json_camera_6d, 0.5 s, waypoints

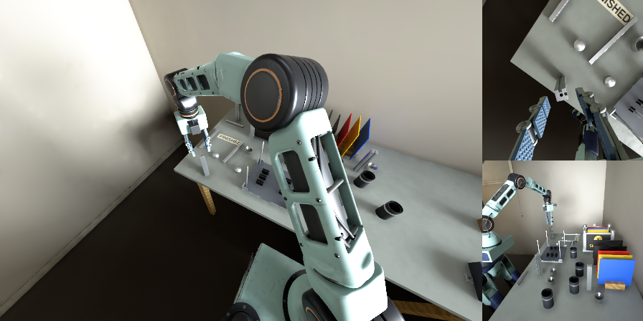R -173 -49 680, -1 61 79, 91 -33 26, 52. Base. Head 28 52. Camera 698, 0 -62 -79
{"arm": {"position": [-0.173, -0.049, 0.680], "rotation": [-0.418, -0.723, 0.550, 0.908, -0.329, 0.258], "gripper": 0.052}, "base": [0.000, 0.000, 0.000], "head": [0.488, 0.908]}

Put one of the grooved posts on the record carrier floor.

{"arm": {"position": [-0.176, -0.023, 0.713], "rotation": [-0.406, -0.726, 0.555, 0.914, -0.320, 0.250], "gripper": 0.052}, "base": [0.000, 0.000, 0.000], "head": [0.488, 0.908]}
